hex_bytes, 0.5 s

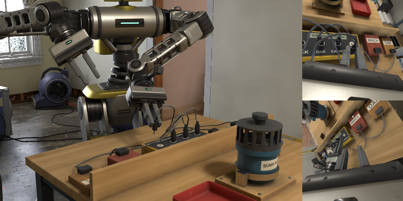R -165 190 1044, 54 81 -22, -83 47 -32, 26. L 9 324 1065, 26 58 -77, -90 -14 -41, 13. Base. Camera 418, 0 24 97, 100 0 0

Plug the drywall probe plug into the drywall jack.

800800800800800800C4589A8279D776D8FEA3EFF7800800800
